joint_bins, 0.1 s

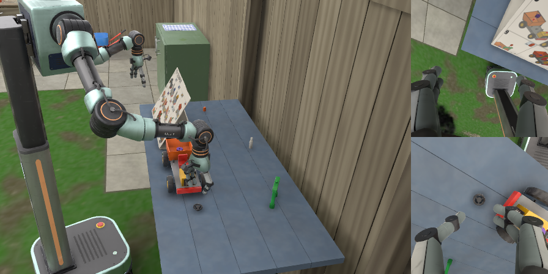R joints -9 55 80 57 -76 -111, 369 -566 915, 0 1 -100, -22 97 1, 49, tips 0 -34 145, 12 32 146, -12 33 146. L joints 20 16 88 15 -108 89, 514 334 990, 0 0 -100, 0 -100 0, 126, tips 0 75 145, 12 -74 147, -12 -74 147. Torso joints 883. Base. Camera -219 -1495 1778, 47 72 -51, 85 -53 4

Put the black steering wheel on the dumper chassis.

134 121 119 121 127 124 101 128 128 128 128 128 128 128 128 128 128 128 128 128 128 128 255 128 128 128 128 128 128 128 128 128 128 128 128 128
